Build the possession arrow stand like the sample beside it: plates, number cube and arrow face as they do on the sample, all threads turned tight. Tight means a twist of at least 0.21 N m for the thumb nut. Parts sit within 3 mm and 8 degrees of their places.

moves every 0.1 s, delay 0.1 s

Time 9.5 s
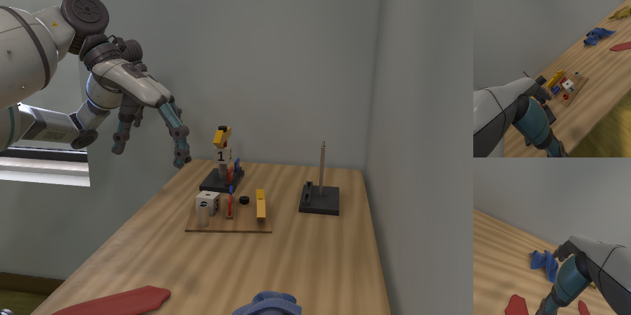C517 R457557447500600500591500458119t521486652i530630654m506630655e357538378 L432578602500600500410500543119t521514652i530370654m506370654e345600670

hold
R500499500 L500499500
R500495500e504505502 L500495500e503499498
R499489501e506507504 L500490500e504496497
R500484501e506503505 L500485500e504491497
R499481500e504497505 L500481500e504487498
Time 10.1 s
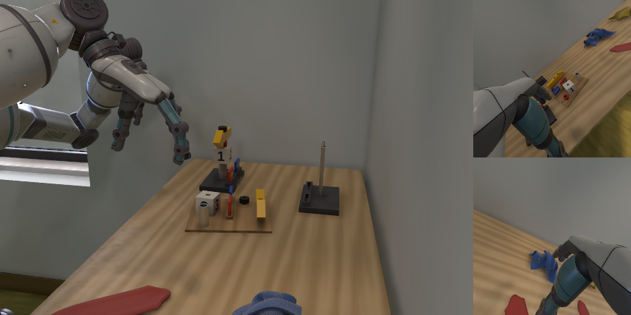C517 R457554447500600500591500458119t521486652i530630654m506630655e358540379 L432576602500600500409500542119t521514652i530370654m506370654e346599669

R500476500e504492506 L499476500e505482498
R499472500e504488507 L499473500e505479499
R500469500e504486508 L500469500500500499500e507477499
R500471500499500499500e503485507 L501471500e507477499
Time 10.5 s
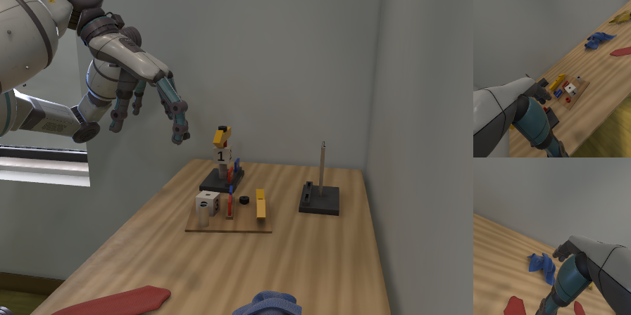C517 R457545447500600500591500458119t521486652i530630654m506630655e360537381 L432567602500600500409500542119t521514652i530370654m506370654e349592668

R500475500e502486506 L500475499e505479499
R500477500e501485505 L500477500e503480499
R500476500e501483505 L500476500e503479499
R500475501e501482505 L500476500e503479499
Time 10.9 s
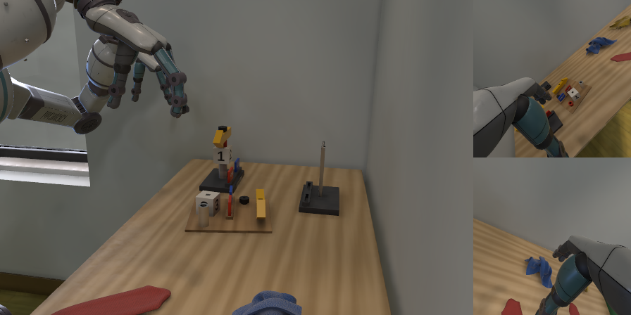C517 R457532447501600499591499458119t521486652i530630654m506630655e361529384 L432554602501600500409501542119t521514652i530370654m506370654e351581668

R500475501e500482505 L500476500e503479499
R500477500e499482504 L500477500e501479499
R499477500e498481504 L500477500e501479499
R499475500e498480505 L500476500e501478499
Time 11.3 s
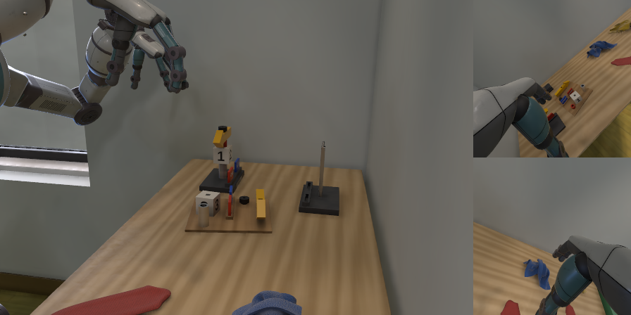C517 R457522447501600499591499458119t521486652i530630654m506630655e360521386 L432544602501600500409501542119t521514652i530370654m506370654e352572667

R499472500e498479506 L500473500e501477499
R500474500e498479506 L499474500499500499500e500477500
R500477501e497480506 L499477500e500480500
R500480500e497483505 L499481500e500482499
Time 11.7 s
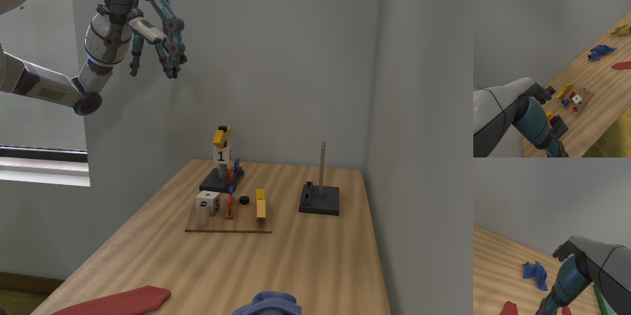C517 R457512447501600499591499458119t521486652i530630654m506630655e360514388 L432535602502600500409502542119t521514652i530370654m506370654e353565667

R499480500500500499500e496483505 L500481500e500481499
R499480500e495482506 L500481500e499480499
R499479500e494480507 L500478500e499479499
R500476500e494479509 L500477500e500477499
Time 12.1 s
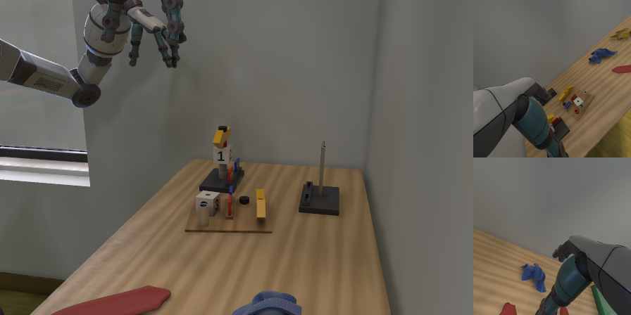C517 R457502447501600500591499458119t521486652i530630654m506630655e358505391 L432526602502600499409502542119t521514652i530370654m506370654e352555667

R500479500e494481510 L500478500e499477500
R500482500e493483511 L500480500e498478500
R501484500e491484512 L500482499e497479500
R501488500e490485513 L501487499500501501500e495481500
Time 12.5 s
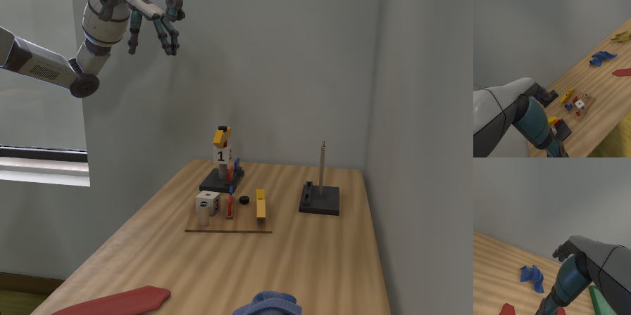C517 R456494447501600500591499458119t521486652i530630654m506630655e355497396 L432517603502600499409502542119t521514652i530370654m506370654e352546667

R502495499500500501500e492493512 L501492499501501501500e497486500
R502502499e498503510 L501497500501500501500e499493499
R503508498500500501500e502510506 L502502499
L502501499
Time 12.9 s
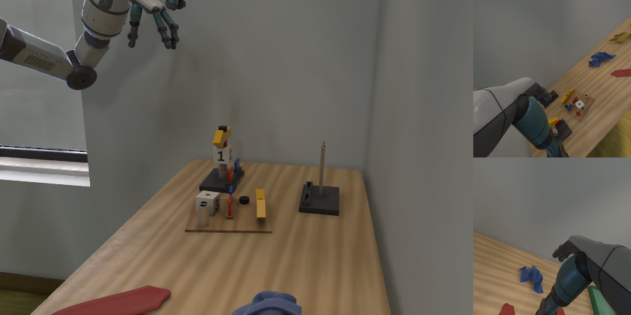C517 R457493447500600500591500458119t521486652i530630654m506630655e353498400 L432515603500600501410500543119t521514652i530370654m506370654e351542667

R501496500
hold
hold
B501500502
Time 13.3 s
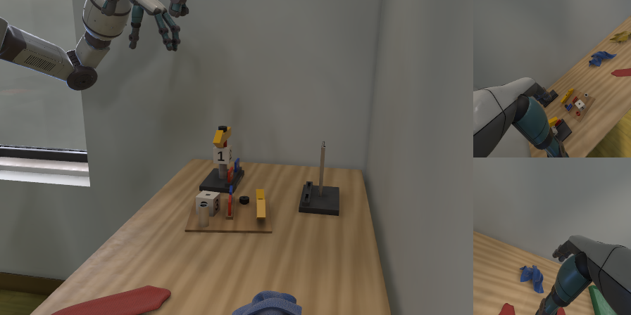C517 R458494447500600500591500458119t521486652i530630654m506630655e353498400 L432515602500600501409500543119t521514652i530370654m506370654e351542667

B508502508
B518504518
B530506530
R506502500500500501500 B540509540
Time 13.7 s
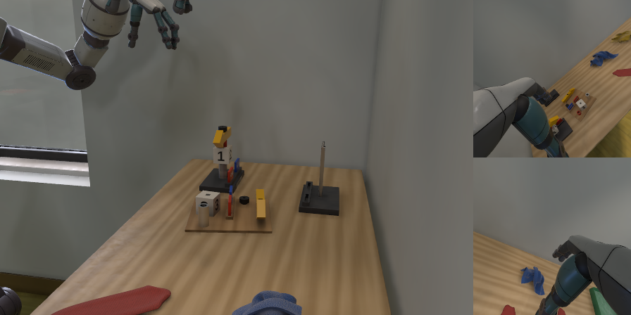C517 R463492452501600500592499461119t521486652i530630654m506630655e365498402 L432514606501600501408501540119t521514652i530370654m506370654e350542669

B549511550
B556514557
B562515564
B566517568
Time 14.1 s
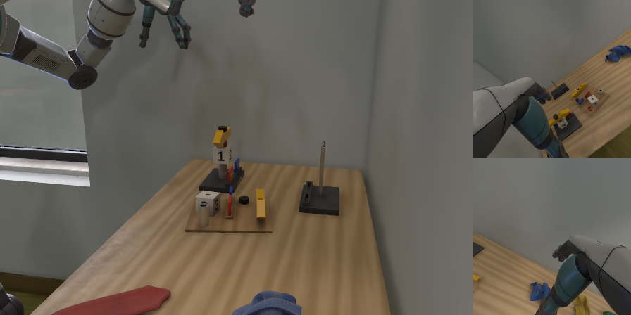C517 R493493475500600500597500475119t521486652i530630654m506630655e405497413 L441514624500600501403500526119t521514652i530370654m506370654e349542674

B568517570
B569518570
B567517569
R499499501 B564516566
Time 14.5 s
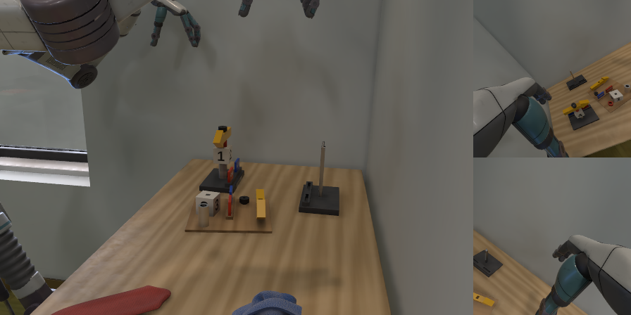C517 R523493510499600500600501492119t521486652i530630654m506630655e441497430 L445514647500600500400500508119t521514652i530370654m506370654e346542680

B559515561
B552513554
B544511546
B534508536
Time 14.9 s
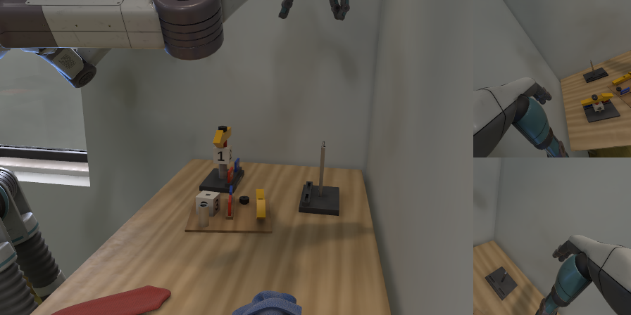C517 R549494554499600500599501511119t521486652i530630654m506630655e486497462 L446515674500600500401500489119t521514652i530370654m506370654e342542686

B524505525
B513502513
hold
hold
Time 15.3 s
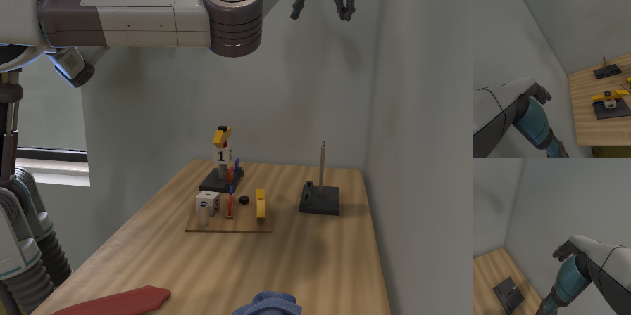C517 R555494570499600499598501518119t521486652i530630654m506630655e496497471 L445515682500600500401500483119t521514652i530370654m506370654e340542688

hold
hold
hold
hold
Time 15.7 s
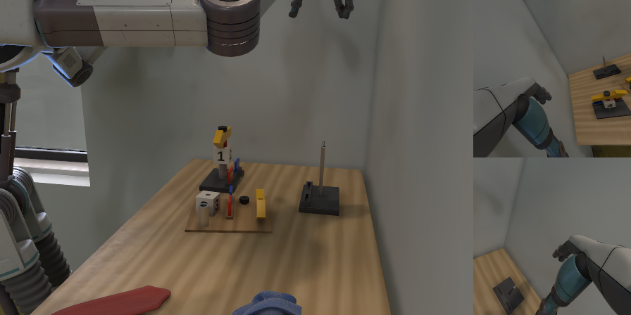C517 R553493568500600500598500517119t521486652i530630654m506630655e495497470 L443514681500600501401500483119t521514652i530370654m506370654e340542688

hold
hold
hold
hold
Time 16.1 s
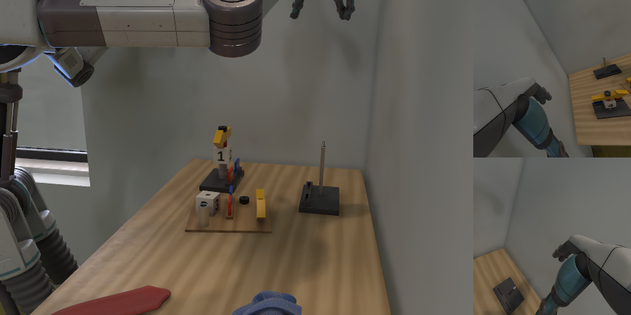C517 R554493568500600500598500517119t521486652i530630654m506630655e495497470 L444514681500600500401500483119t521514652i530370654m506370654e340542688

hold
hold
Ri502500500m501500500
Ri503500500m502500500
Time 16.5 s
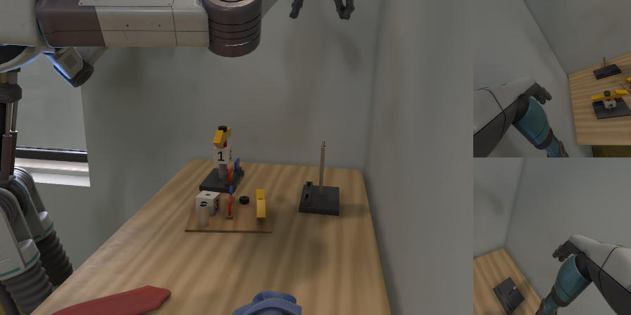C517 R554493569500600500598500517119t521486652i530630654m506630655e495497470 L444515682500600500401500483119t521514652i530370654m506370654e340542688

Ri503500500m503500500
hold
hold
hold
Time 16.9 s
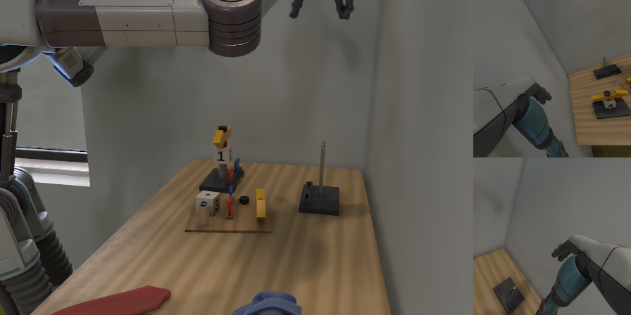C517 R554493569500600500598500517119t521486652i533629654m509630655e495497470 L444514681500600500401500483119t521514652i530370654m506370654e340542688

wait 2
Le505504499
Le510509497
Le513511497
Le514511496
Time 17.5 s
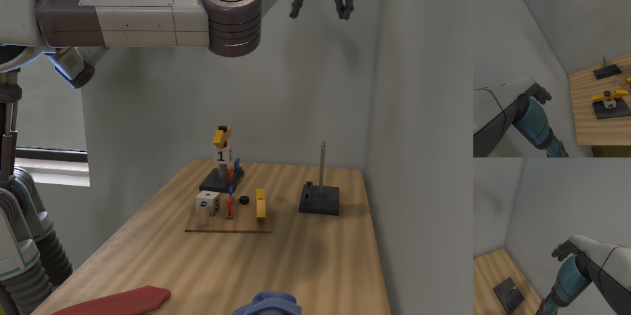C517 R554493568500600500598500517119t521486652i533629654m509630655e495497470 L444514681500600500401500483119t521514652i530370654m506370654e343545687

R500503500t500501500i500496501m500498500 L502502499t500499500i500501500m500502500e514510497
R495503499t500505501i500492501m500495500 L507501497t500495501i500505501m500505500e510504499
R489513497t500508501i500490501m500492500 L514506493499501500500t500492501i500508501m500508500
R479525494t500510501i501490500m500490500 L527509486499502500500t500490501i500510501m500510500
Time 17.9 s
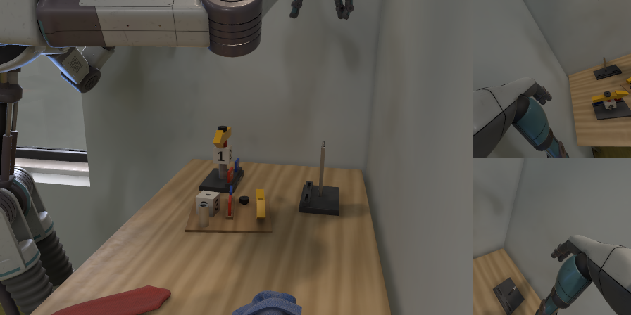C517 R553494568500600500598500517118t521488652i533625655m509628654e495498470 L445515681500600500401500483119t522512652i530373654m506372654e347547686

R471534491t500510501i501490500m500489500e497525477 L540513480498502500500t500490500i500510500m500511500
R466544487t500510500i500490500m500489500e495520465 L550517476497503499500t500489500i500510500m500511500
R465548483t500511500i500489500m500489500e493521461 L555518475496504498500t500489500i500510500m500511500
R465550480t500511500i500489500m500489500e490528464 L553517476496504498500t500489500i500510500m500511500
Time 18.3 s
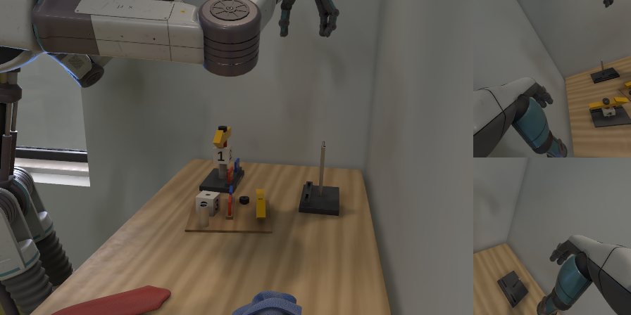C517 R541509564501600500598499517088t522503654i534610655m509613654e493508456 L462521673500600497401499487089t522497653i530388655m506387654e353539690

R465552479t500510500i500489500m500489500e488535467 L547516479496504499500t500489500i500510500m500511500
R467551478501501502500t500510500i500490500m500489500e486536467 L536511484496503498500t500489500i500510500m500511500
R468552477503502502500t500510500i500490500m500489500e483537465 L528508488497502498500t500490500i500511500m500511500
R469554476506503502500t500510500i500495500m500489500e478540462 L533511486496503498500t500491500i500511500m500511500
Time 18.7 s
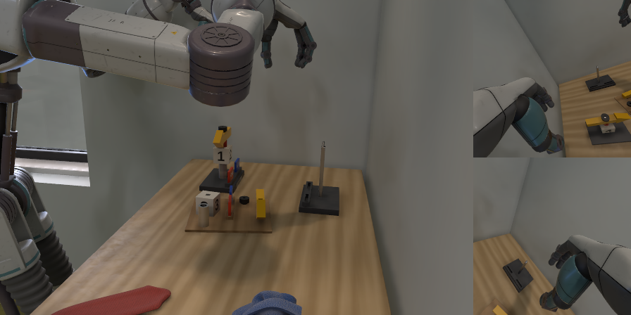C517 R529527556501600501599499517065t522514653i534598655m509601655e489519446 L478526666500600492400499491066t522485653i530399655m506399654e360534692

R471553476508505502500t500509500i500495500m500495500e473541460 L544514481496504499500t500491500i500506500m500505500e543517490
R473555475510506502500t500502500m500495500e468542458 L554518477495505499500t500493500i500505500m500505500
R475556476512507502500t500503500e463542456 L559519476495506499500t500498500i500503500m500503500
R475557476514508502500t500502499i500497499e458540455 L559520477494506499500t500502500i500502500m500501500
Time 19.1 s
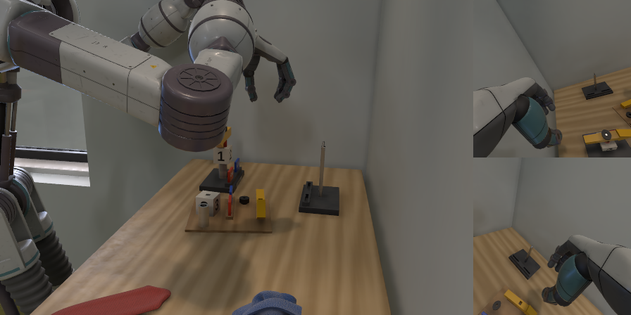C517 R516549547499599512599499510047t522524654i534590655m509591655e479536430 L495532659500599486400500496045t522474653i530409655m506409654e376540688

R473555477514509501500t500512498i499493499m500495499e453537455 L558518478494506500500t500493499i500507499m500503500
R471556478514509500500t500502500i500500499m501500500e449535456 L557519479495505500500t500499500i500501500m500501500
R470555480515508500500i500502500m500501500e446531458 L557519479495505499500t500497500i500502500m500502500
R467556482515508500500e444528461 L557521479495505499500t500502500i500497500m500499500
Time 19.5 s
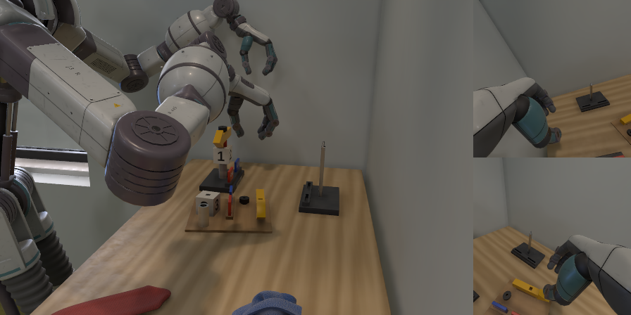C517 R506571538501595531600500498035t522531652i533585654m509587654e460552411 L519540650498598478400499505037t522471653i530414654m506412654e399547678

R464554484514508499500m500501500e444525465 L558521479495505500500t500501500
R458549489513508498500e445523473 L559519479495505500500
R454546493512507499500e447524480 L559521480495505500500
R455541500510506499500e454523488 L558520480496504499500
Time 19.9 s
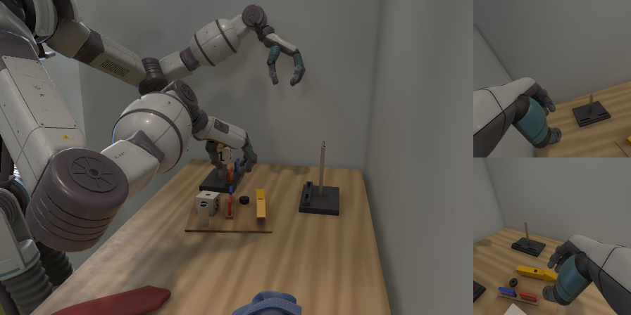C517 R491593532506587549599500486041t522527653i534589654m509589654e438562397 L543548641495595470401499513040t521472653i530412654m506411654e420549666

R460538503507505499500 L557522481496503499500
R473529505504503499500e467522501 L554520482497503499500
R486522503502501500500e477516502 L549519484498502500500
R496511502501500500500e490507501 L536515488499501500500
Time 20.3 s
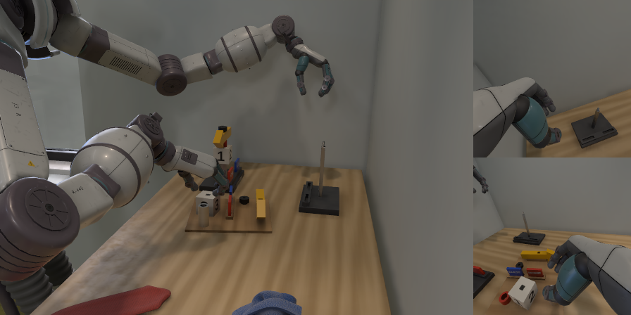C517 R475608533512581558598500479042t522527653i534589654m509589654e419573394 L568557632492593464402499520041t521472653i530412654m506411654e444541647

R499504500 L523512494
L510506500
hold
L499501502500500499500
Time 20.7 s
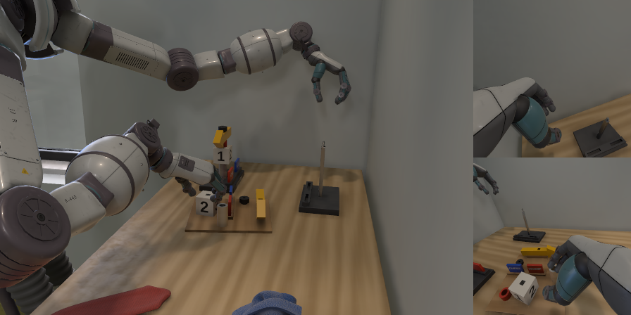C517 R475610533512581558598501479042t522527653i534589654m509589654e418574394 L577561629492593464402499520041t521472653i530412654m506411654e449538642

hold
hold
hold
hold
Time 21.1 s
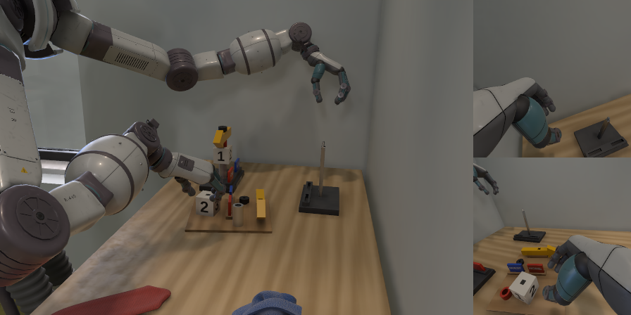C517 R474610534512581558598501479042t522527653i534589654m509589654e418574394 L577561630492593464402500520041t521472653i530412654m506411654e449539642

R505496500500501500500
R513491500500503500500
R528486500500508500500
R541485501500513500500e519511523
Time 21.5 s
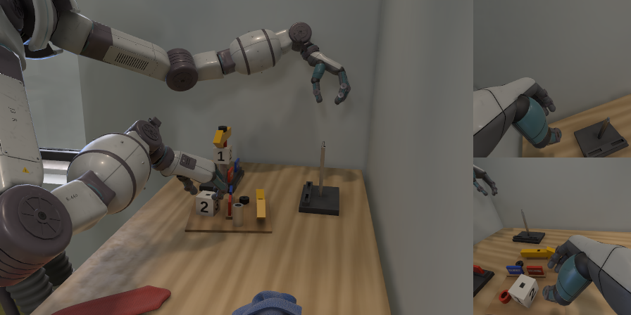C517 R478608533513581558597501477042t522527653i534589654m509589654e421575397 L577561630492593464402500520041t521472653i530412654m506411654e448539643

R548494501500516500500e519515528
R546505501500515499500e515517529
R530514501499511499500e506515521 L500500500
R514516500499507499500
